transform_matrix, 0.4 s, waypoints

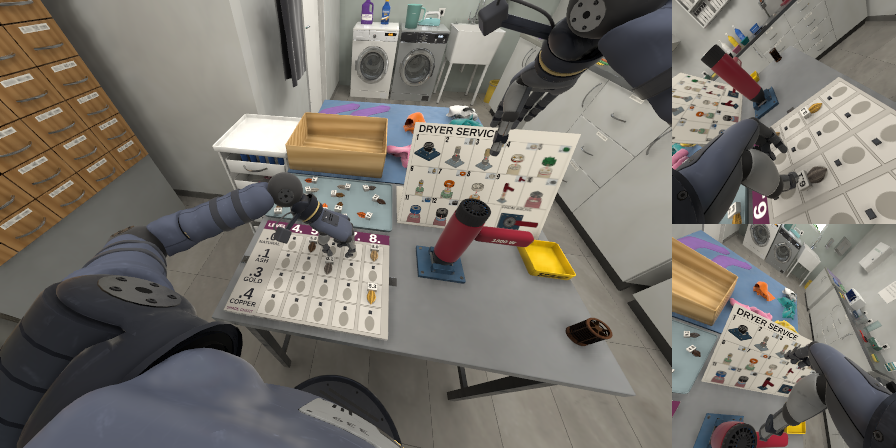R 622 -47 342, 0 0 -100, 100 0 0, 96, tips 15 -12 123, 21 106 124, 4 106 125, -13 107 122, -28 104 102. L 416 182 55, 1 -7 -100, -32 94 -7, 19, tips 15 -23 125, 15 -70 125, 6 -44 74, -10 -40 66, -22 -39 60. Base. Head 27 49. Camera 119 36 549, 58 30 -75, 46 -89 0
right matrix: 0.000 1.000 0.000 0.622 1.000 0.000 0.000 -0.047 0.000 0.000 -1.000 0.342; gripper: 0.096; thumb: 0.015 -0.012 0.123; index: 0.021 0.106 0.124; middle: 0.004 0.106 0.125; ring: -0.013 0.107 0.122; little: -0.028 0.104 0.102
left matrix: -0.946 -0.325 0.014 0.416 -0.325 0.943 -0.067 0.182 0.008 -0.068 -0.998 0.055; gripper: 0.019; thumb: 0.015 -0.023 0.125; index: 0.015 -0.070 0.125; middle: 0.006 -0.044 0.074; ring: -0.010 -0.040 0.066; little: -0.022 -0.039 0.060
base: 0.000 0.000 0.000
head: 0.480 0.851

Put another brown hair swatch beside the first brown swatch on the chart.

right matrix: 0.000 1.000 0.000 0.622 1.000 0.000 0.000 -0.047 0.000 0.000 -1.000 0.341
left matrix: -0.759 -0.651 0.027 0.516 -0.651 0.758 -0.035 0.184 0.003 -0.044 -0.999 0.063; middle: 0.006 -0.044 0.075; ring: -0.010 -0.040 0.065
head: 0.480 0.850
